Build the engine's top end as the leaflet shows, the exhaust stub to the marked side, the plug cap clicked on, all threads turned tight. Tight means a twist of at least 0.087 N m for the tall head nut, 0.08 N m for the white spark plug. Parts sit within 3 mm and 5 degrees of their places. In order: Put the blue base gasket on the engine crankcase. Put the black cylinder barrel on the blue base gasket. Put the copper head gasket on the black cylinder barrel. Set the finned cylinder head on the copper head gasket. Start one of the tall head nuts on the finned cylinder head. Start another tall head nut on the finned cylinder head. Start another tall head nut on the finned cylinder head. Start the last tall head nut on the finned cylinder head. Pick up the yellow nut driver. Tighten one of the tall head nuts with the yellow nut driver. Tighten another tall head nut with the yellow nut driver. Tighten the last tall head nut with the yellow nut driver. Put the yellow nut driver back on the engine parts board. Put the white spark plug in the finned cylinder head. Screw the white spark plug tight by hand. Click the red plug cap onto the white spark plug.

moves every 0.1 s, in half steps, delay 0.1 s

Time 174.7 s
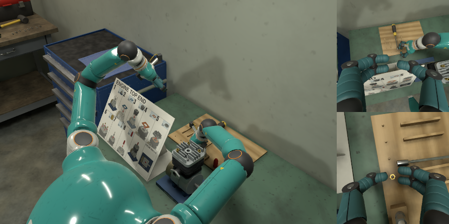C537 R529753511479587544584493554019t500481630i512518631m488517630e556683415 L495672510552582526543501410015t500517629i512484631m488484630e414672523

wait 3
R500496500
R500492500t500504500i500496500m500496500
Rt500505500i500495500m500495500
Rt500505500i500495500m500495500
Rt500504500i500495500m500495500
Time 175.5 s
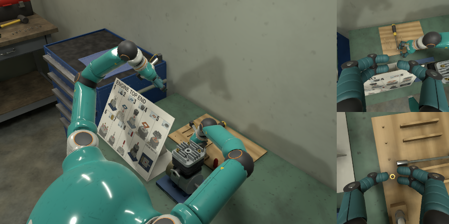C537 R529752511479587544584493554013t500484630i512515631m488515631e556682415 L495672510552582526543501410015t500517629i512484631m488484630e414672523

Rt500503500i500495500m500495500
Rt500503500i500495500m500495500
Rt500504500i500495500m500495500
Rt500500499i500497500m500499500
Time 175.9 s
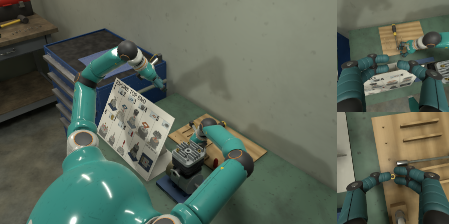C537 R529752511479587544584493554004t500488630i512509631m488510631e556682415 L495672510552582526543501410015t500517629i512484631m488484630e414672523

Rt500501498i500500499m500498498
hold
R500500500t500503498i500499499m500496498
Rt500503499
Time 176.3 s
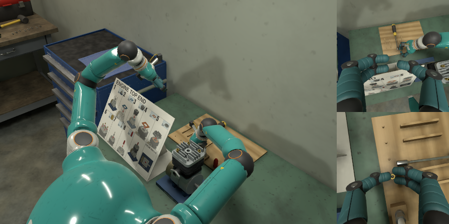C537 R529752511479587544584493554003t500488629i512507630m488509631e556682415 L495672510552582525543501410015t500517629i512484631m488484630e414672523

hold
hold
R500496500
R500492500
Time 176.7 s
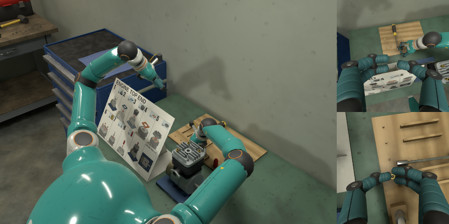C537 R529752511479587544584493554002t500488630i512506630m488509631e556682415 L495672510552582526543501410015t500517629i512484631m488484630e414672523

R500478500
R500460500
R501430499
R500408494500502500500
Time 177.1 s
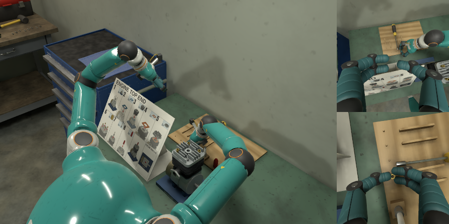C537 R529747511479587544584493554002t500488630i512506629m488509631e556680414 L495672510552582525543501410015t500517629i512484631m488484630e414672523

R502396483500510500500
R501398469500518500500e504420463
R502400453500524500500
R500404443500528500500
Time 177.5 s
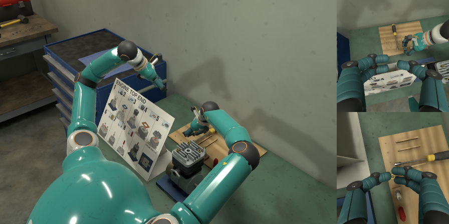C537 R530726508482587546587492548002t500488630i512506629m488509631e557666409 L495672510552582525543501410015t500517629i512484631m488484630e414672523

R503410438499532501500
R501412433499536501500
R498418428499538501500
R493426424499542501500e493442434
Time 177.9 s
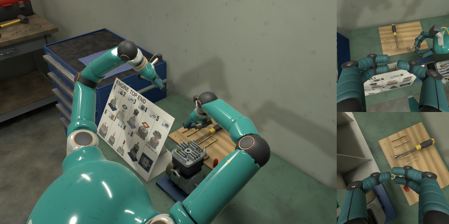C537 R530706495493587549596493526002t500488630i512506629m488509631e557649395 L495672510552582525543501410015t500517629i512484631m488484630e414672523

R489438423499544501500e501466442
R486450423500546500500e510484453
R485460424500546500500e510490463
R484468426500546500500e504490471
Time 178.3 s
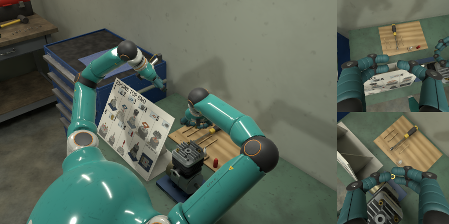C537 R528693478508586550600494495002t500488630i512506629m488509631e558640382 L495672510552582525543500410015t500517629i512484631m488484630e414672523

R484478429499546501500e503496481
R484484431500546503500e502500491
R483494436499546501500e501502501
R483500441499546501500e499504513
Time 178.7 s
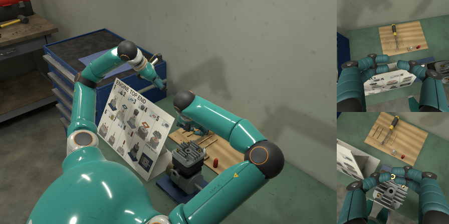C537 R525687462523586545592496462002t500488630i512506629m488509631e558639377 L495672510552582525543501410015t500517629i512484631m488484630e414672523

R483510444499546501500e500508521
R483518447500544500500e498510526
R485528451500536500500e498506520
R488532460499524501500
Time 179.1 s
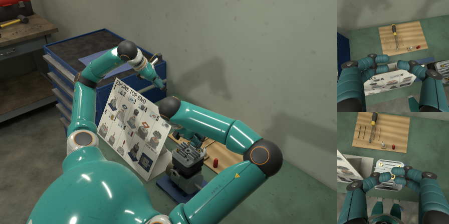C537 R522689449536586536575497434002t500488630i512506629m488509631e558640381 L495672510552582525543501410015t500517629i512484631m488484630e414672523

R492528474499514501500
R495520485
hold
hold
